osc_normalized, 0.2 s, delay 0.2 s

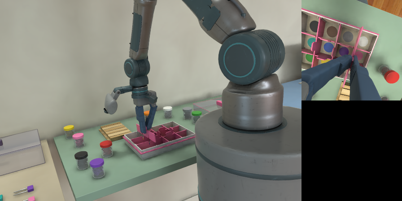R 463 101 74, -6 2 -100, 8 100 1, 2. Base. Camera -428 563 482, 84 -47 -28, -51 -85 -10

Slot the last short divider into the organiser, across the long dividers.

[0.001, 0.004, -0.046, 0.000, 0.000, 0.000, 1.00, 0.000, 0.000, 0.000]
